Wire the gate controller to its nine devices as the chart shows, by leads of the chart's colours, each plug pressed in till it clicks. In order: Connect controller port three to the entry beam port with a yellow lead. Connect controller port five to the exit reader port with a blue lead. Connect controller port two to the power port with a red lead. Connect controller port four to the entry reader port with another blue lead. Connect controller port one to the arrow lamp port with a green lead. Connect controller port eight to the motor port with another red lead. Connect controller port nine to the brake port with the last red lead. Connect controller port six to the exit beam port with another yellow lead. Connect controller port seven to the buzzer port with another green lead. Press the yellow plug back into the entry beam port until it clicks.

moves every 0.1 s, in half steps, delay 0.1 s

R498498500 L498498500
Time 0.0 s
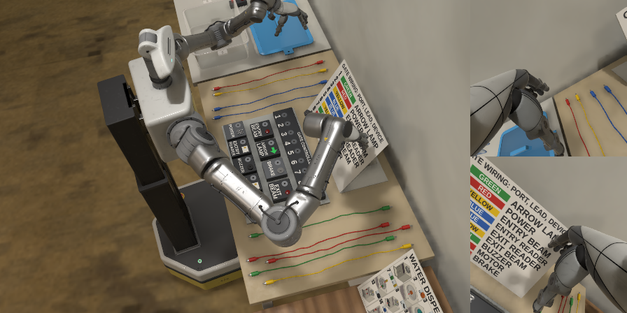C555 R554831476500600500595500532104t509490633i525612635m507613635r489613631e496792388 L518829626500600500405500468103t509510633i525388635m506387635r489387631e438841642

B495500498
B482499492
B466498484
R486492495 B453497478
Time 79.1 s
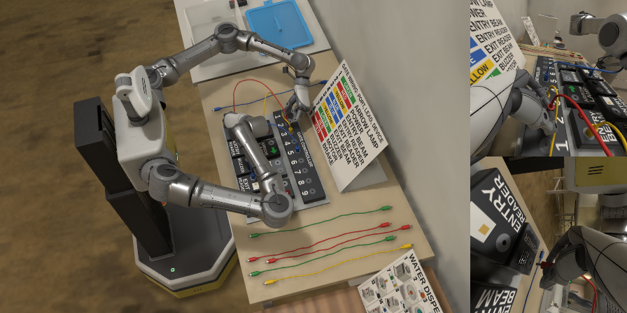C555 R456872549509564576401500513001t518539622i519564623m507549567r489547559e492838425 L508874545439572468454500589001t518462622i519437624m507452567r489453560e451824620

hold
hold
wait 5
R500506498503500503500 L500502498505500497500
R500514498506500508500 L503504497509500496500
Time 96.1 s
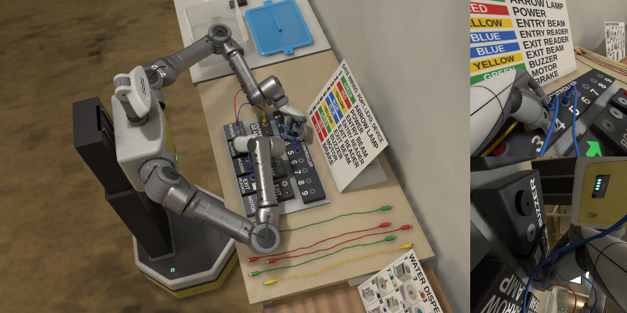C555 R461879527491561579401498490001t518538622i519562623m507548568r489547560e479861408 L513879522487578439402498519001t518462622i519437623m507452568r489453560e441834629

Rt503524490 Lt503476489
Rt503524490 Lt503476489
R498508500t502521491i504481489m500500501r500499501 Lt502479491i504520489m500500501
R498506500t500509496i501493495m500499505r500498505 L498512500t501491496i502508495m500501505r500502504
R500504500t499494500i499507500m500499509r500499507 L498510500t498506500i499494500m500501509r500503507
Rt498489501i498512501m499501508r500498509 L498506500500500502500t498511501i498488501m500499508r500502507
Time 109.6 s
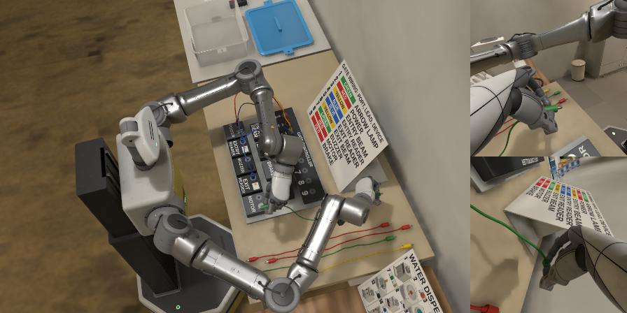C555 R580863448563576514491489599001t518539622i521563624m507548568r489547560e492836353 L485849437461591487495511599000t518461622i519437623m507452568r489454560e473806550

R464428506502506519500t502521490i503480488 L534406542495510476500t502478490i504521487e485462521
R464426506504506519500t503523489i504478487 L530418558495510476500t502478490
R462424506504506519500t503523489 L526432577497508477500t502478490
R459424509501504521500t502521491i504480489 L520452593497508475500t502478490
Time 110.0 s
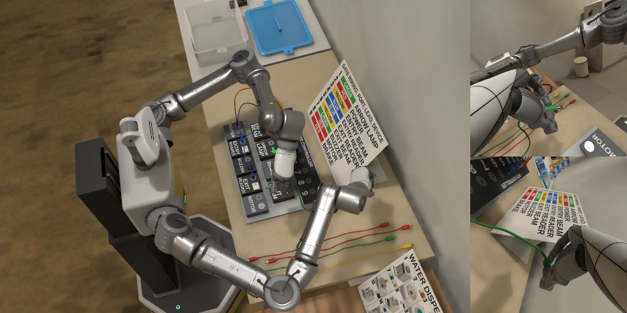C555 R573850449554583513496487599001t518539622i519563623m507548568r489547560e493829353 L492833446475596486503515599000t518461622i520438623m507452568r489453560e470800555

R456424513501504521500t502519492i503482491 L514472604497508475500t502478490
R453428518503506521500t502521490i504480489 L508488608497510477500t502478490e454514576
R447434527503506521500t503523489i504478487 L508496610497510477500t502478490e448518576
R440446538503506523500t503521490i503480488 L506498610497510477500t502478490e447522572
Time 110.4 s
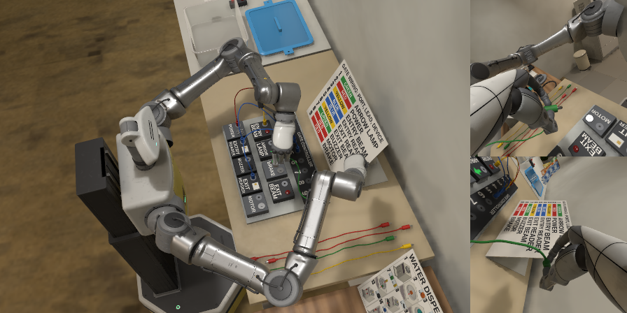C555 R562834453541590513503484599001t518539622i520563624m507548568r489547560e494818355 L497825469494599484512516598000t518461622i520438623m507452568r489453560e458801574

R436458549503506523500t502519491i503482490 L508498610497508477500t503478490e443526569
R432472558503506523500t502520491 L508498610497508477500t503478490e443524563
R428484566503506523500t503522490i504479488 L508500610497510477500t503478490e442526559
R429492570503508523500t503523489i502478486 L506500610497510477500t503478490e441526554
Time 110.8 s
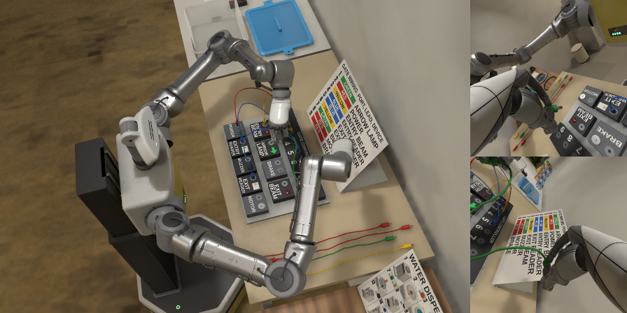C555 R550826462528595513509484598001t518539622i521563624m507548568r489547560e496814359 L499825490508598481520517597000t518461622i520438623m507452568r489453560e449804585

R427496572505508526500t503523489 L508500610497508477500t503478490e440520548
R424496573505506526500t503523489i503478487e518494547 L508500608497508477500t503478490i503521488
R424496573504506528500t503523489 L507500606497508477500t503478490
R424494575505508526500t503523489 L506500602497508479500t503478490
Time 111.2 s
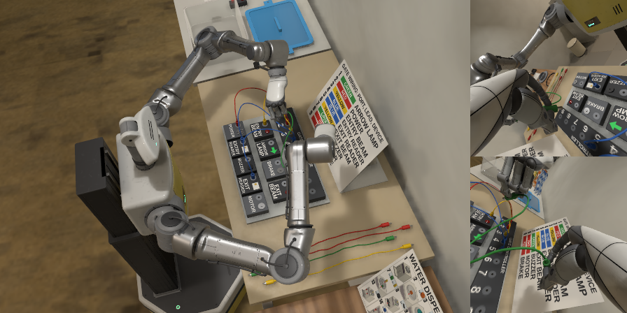C555 R532825480509598515518484597001t518539622i520563624m507548568r489547560e501811370 L502824516526594476530515594000t518461622i520438623m507452568r489453560e431809598

R424496575505508526500t503523489i503478487 L508502602499508479500t503478490
R424496575505506526500t503523489 L509502598499508479500t503478490
R424498573504506528500t503523489 L508504594499508479500t503478490
R424496573505508526500t503523489 L507512590499508479500t503478490e468516515
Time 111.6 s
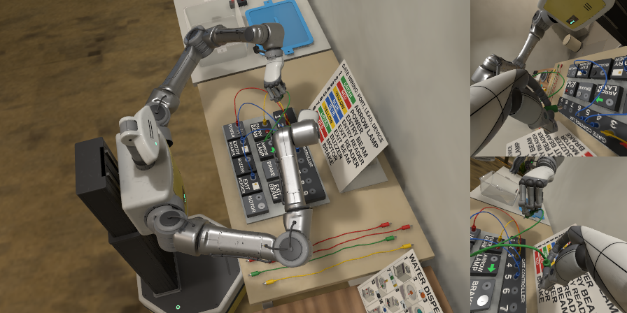C555 R516825496491598517526486595001t518539622i519563624m507548568r489547560e504811383 L504824537539588472538512592000t518461622i519438623m507452568r489453560e422813604

R424496573505508526500t503524489 L506526583498506481500t503478490e470518514
R424502573506508526500t503524489 L505546571498506481500t503478490e468526513
R426514574506508526500t503524489 L502564554498506481500t503478490
R435538563505508526500t503524489 L501578531498506481500t502482493i503516491m500499499r500500499
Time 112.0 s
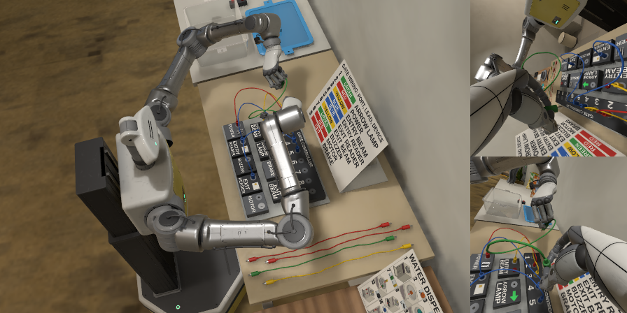C555 R500825512474594521534489593001t518539622i519563624m507548568r489547560e506812396 L506831554550581468544509589000t518461622i519438623m507452568r489453560e414817607

R448566550505508526500t503524489 L499584514498506481500t502488496i502511495
R467590529505508526500t503524489 L497584503498506481500t502490497i501509496
R485604511505508526500t503524489e498588500 L496582499498506483500e479544503
R496612499505508526500t503519492i503483491e492594488 L497582497498506483500e483544502
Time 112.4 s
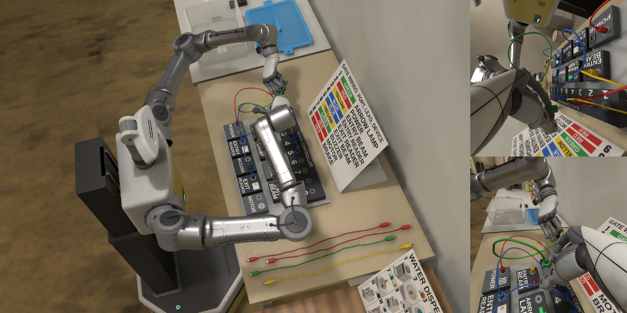C555 R490837522460589524540493591001t518539622i519563624m507548568r489547560e506822401 L506846557558573464549505587001t518461622i520437623m507451567r489453560e409825608

R501614496506508526500t502515494i502487494m500501499e487598485 L497582497498506481500e485548501
R500606498505506524500t502511496i501490496 L496576499497504485500e486546499
R500598498502504517500 L496568499498502491500
R499580496502504509500t502513494i502488494m500500501 L497556497t501489496i502511495
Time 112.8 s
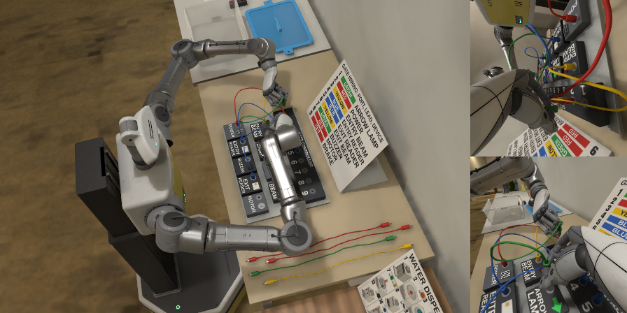C555 R490860522446579529546499589001t518539622i519563624m507549567r489547560e504841397 L506863557564565460552501585001t518461622i519437623m507451567r489453560e404833609

R499560496501502504500t501513495i502487493 L498542498
R499536496t501515494i503485492 L498524498
Rt501513495i502487494 L498508498
Rt501512496i502488495
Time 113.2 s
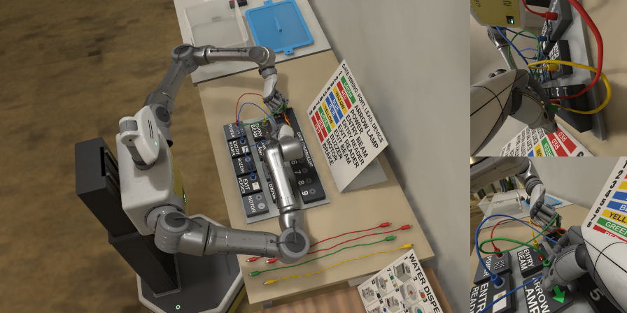C555 R490873522443576530547500588001t518538622i519563624m507549568r489547560e501850396 L506872557565564459553500585001t518461622i520437624m507451567r489453560e403839609

Rt501512496
Rt501512496 L498498498
Rt501512495
hold
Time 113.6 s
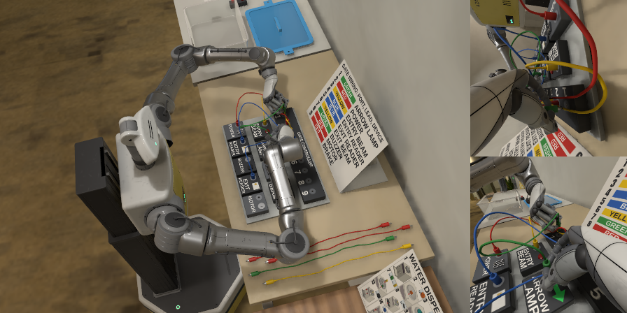C555 R490873522443576530547500588002t518538623i519563624m507549568r489547560e501851396 L506873557565564460553500585001t518461622i520437624m507451567r489453560e403839609

R499498496 L499498496
hold
hold
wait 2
R502506500498500500500 L498502500494500501500
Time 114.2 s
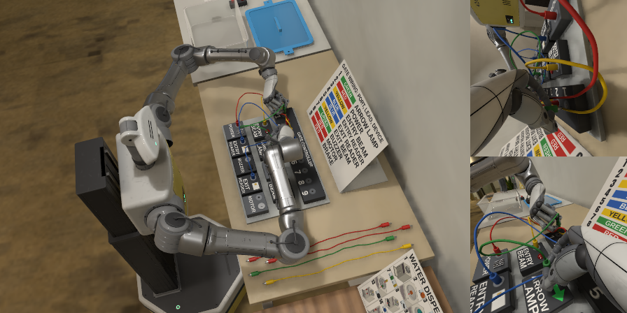C555 R490873522443576530547500588002t518538622i519563624m507549568r489547560e501851396 L506873557565564460553500585001t518461622i520437624m507451567r489453560e403839609

R504512501496500501500 L496508499489500502500
R502514500496500501500 L496514499
R500512498 L498514498
R498510498 L498510498
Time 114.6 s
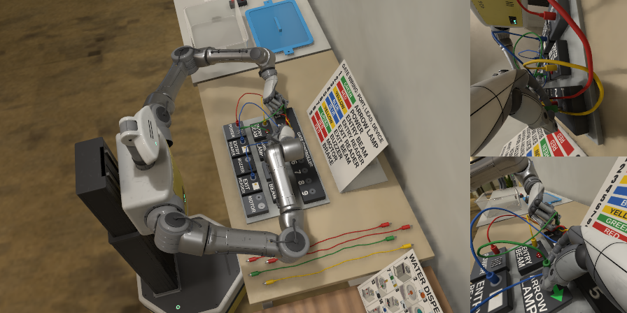C555 R490875523442577528547502588002t518538622i519563624m507549568r489547560e501851397 L506874557565563457553505585001t518461622i520437624m507451567r489453560e403841608

R498510498t500508498 L498508498
Rt500509497i501492496 L498504498
Rt499496502i499503502m500498513r500496512 L498502498t501487495i501513494m500501501r500500501
Rt500499502i500499502 Lt502485494i502515492
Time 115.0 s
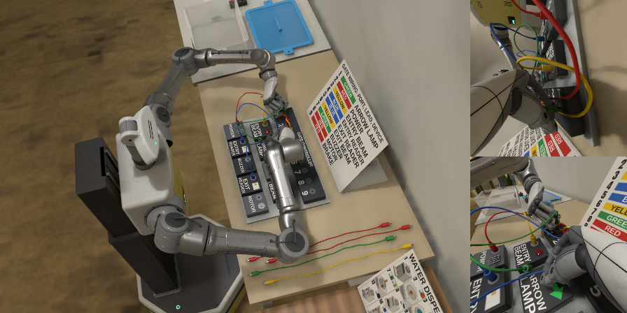C555 R490878522443577528547502588000t519545620i520557622m507549568r489547560e501852397 L506876557565563456553505585001t518461622i520437624m507451567r489453560e403842608

Rt500501502i500498502m500499510 Lt502482493i503517491
L498498498t502481492i503519490
Rt501505500i501495499 Lt502481492
Rt501506500i501494498 Lt502481492
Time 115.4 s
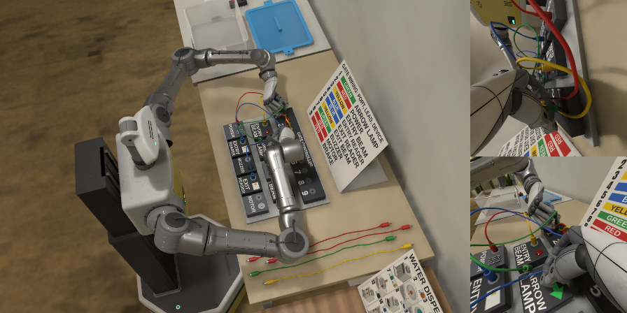C555 R490877522443577528547502588000t518544623i519557625m507547580r489543572e501852397 L506876557565563456553505585000t518461622i523437624m507452568r489453560e403842608

Rt501506497i501493496r500501499 Lt502481492
Rt501513494i502487492m500500497r500500497 Lt502481492
Rt502519490i504481488r500500497 Lt502480491i501520489
Rt503526486i504476482m500500496r500500497 Lt502477489i501522487
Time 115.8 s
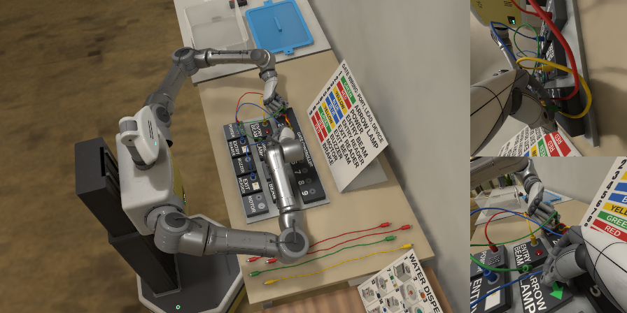C555 R490877522443577528547502588000t519545623i521556624m507547579r489544571e501852397 L506876557565563456553505585000t518461622i522437624m507452568r489453560e403842608

Rt503525486m500500497r500500497 Lt502477489i502522487
Rt503525487m500500497r500500497 Lt502483493i502517491m500499499r500500499
Rt503524487i505476483m500500497r500500497 Lt501489496i501512495
Rt503525487m500500497r500500497 Lt501489496i500511495
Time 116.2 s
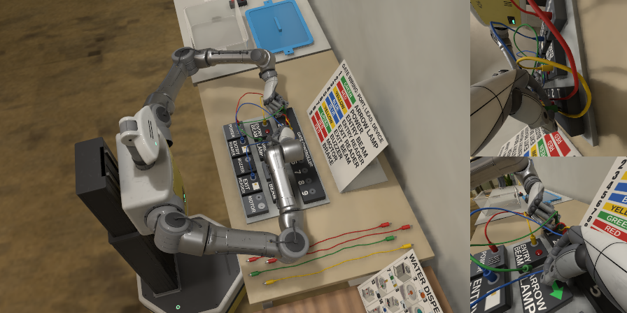C555 R490877522443577528547502588000t519546622i520555624m507547574r489543566e501852397 L506876557565563456553505585000t518461622i522437624m507451567r489453560e403842608

Rt503525487m500500497r500501497 Lt501486495i499514493
Rt503525487m500500497r500501497 Lt501488496i501512495
Rt503525487m500500497 Lt501488496
Rt503525487m500501497r500501498 Lt501488496
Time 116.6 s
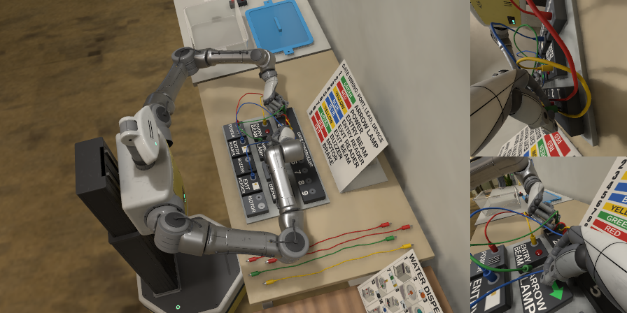C555 R490877523443577528547502588000t519546622i520555624m507547571r489544563e501852397 L506876557565563457553505585001t518461623i519437624m507451567r489453560e403842608

Rt503525487 Lt501488495i502512494
Rt503525487m500501498r500501499
Rt503525487m500501499r500502499
Rt503525487
Rt503525487
Rt503525487
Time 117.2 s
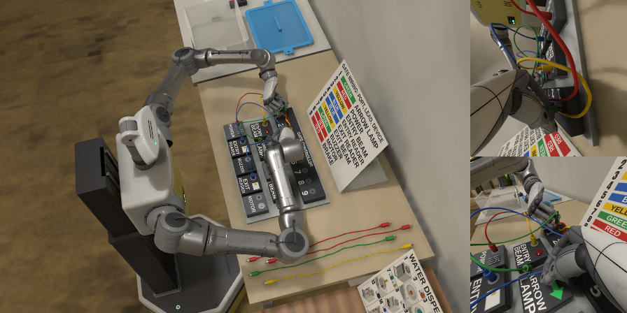C555 R490877522443577528547502588000t519546622i520556624m507549567r489547560e501852397 L506876557565563457553505585001t518462622i519437624m507451567r489453560e403842608

Rt503525487
Rt503525487
Rt503525487
Rt503525487
Rt503525487
Rt503525487
Rt503525487
Rt503525487
Rt503525487
Rt503525487
Rt503525487
Rt503525487
Rt503525487
Rt503525487 L498492498
Rt503525487 L498486498
Rt503525487 L497484497
Rt503525487 L493484496
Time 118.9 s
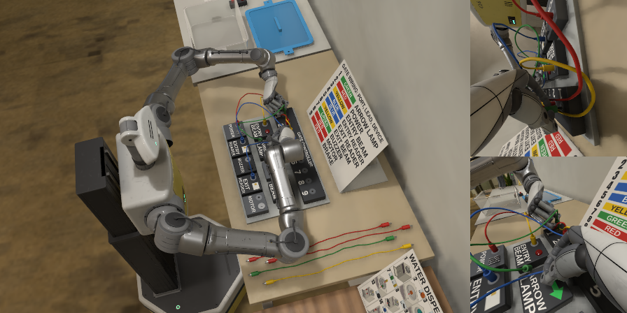C555 R490877522443577528547502588000t519546622i520556624m507549567r489547560e501852397 L506875557565563457553505585001t518461622i519437624m507451567r489453560e403842608

Rt503525487 L487488495498500500500
Rt503525487 L483492494
Rt503525487 L485496495
Rt503525487 L489498495
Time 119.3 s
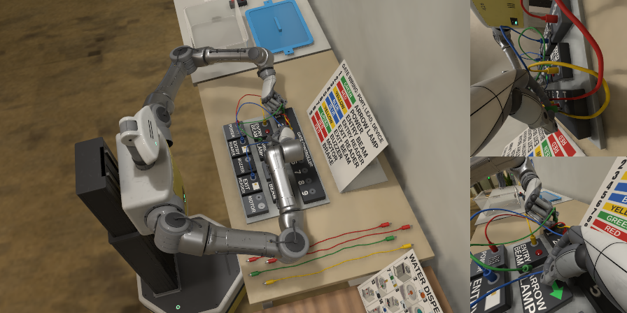C555 R490877522443577528547502588000t519546622i520556624m507549567r489547560e501852397 L504873556565562456553505585001t518461622i519437624m507451567r489453560e401840609

Rt503525487 L500500498
Rt503525487 L510502500
Rt503525487 L516502502
Rt503525487 L514500501
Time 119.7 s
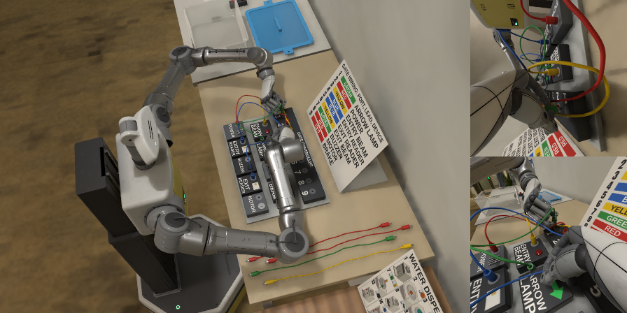C555 R490877522443577528547502588000t519546622i520556624m507549567r489547560e501852397 L504873556565562456553505585001t518461622i519437624m507451567r489453560e402841608

Rt503525487 L508498500
Rt503525487
Rt503525487
Rt503525487
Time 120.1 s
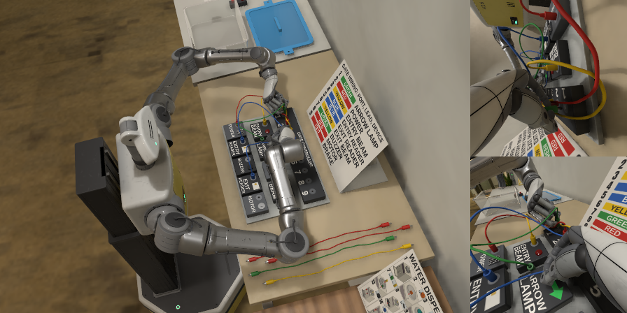C555 R490877522443577528547502588000t519546622i520556624m507549567r489547560e501852397 L506873557565562456553505585001t518461622i519437624m507451567r489453560e403842608

Rt503525487
Rt503525487
Rt503525487
Rt503525487
Rt503525487
Rt503525487
Rt503525487
Rt503525487
Rt503525487
Rt503525487
Rt503525487
Rt503525487
Rt503525487
Rt503525487
Rt503525487
Rt503525487
Rt503525487
Rt503525487
Rt503525487
Rt503525487
Rt503525487
Rt503525487
Rt503525487
Rt503525487
Rt503525487
Rt503525487
Rt503525487
Rt503525487
Rt503525487
Rt503525487
Rt503525487
Rt503525487
Rt503525487
Rt503525487
Rt503525487
Rt503525487
Rt503525487
Rt503525487
Rt503525487
Rt503525487
Rt503525487
Rt503525487
Rt503525487
Rt503525487
Rt503525487
Rt503525487
Rt503525487
Rt503525487
Rt503525487
Rt503525487
Rt503525487
Rt503525487
Rt503525487
Rt503525487
Rt503525487
Rt503525487
Rt503525487
Rt503525487
Rt503525487
Rt503525487
Rt503525487
Rt503525487
Rt503525487
Rt503525487
Rt503525487
Rt503525487
Rt503525487 L497502495498500500500
Rt503525487 L497504495
Rt503525487 L498508498498500500500
Rt503525487 L498510498
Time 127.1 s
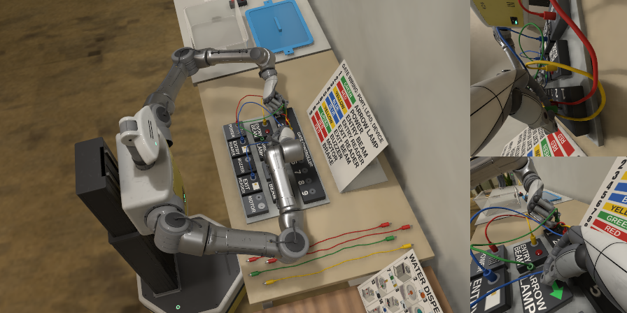C555 R490877522443577528547502588000t519546622i520556624m507549567r489547560e501852397 L506874557565562455553506585001t518461622i519437624m507451567r489453560e403842608

Rt503525487 L498512498
Rt503525487 L498508498
Rt503525487 Lt502485495i503514493m500501501r500500501
Rt503525487 Lt502483494i503516492
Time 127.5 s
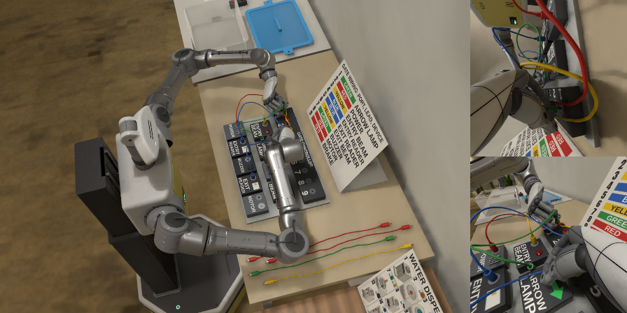C555 R490877522443577528547502588000t519546622i520556624m507549567r489547560e501852397 L506876557565561455553506585001t518462622i519437624m507451567r489453560e403844608

Rt503525487 Lt502480492i504518490
Rt503525487 Lt502478491i504520489
Rt503525487 Lt503476490i505522487
Rt503525487 Lt503475489i505523486
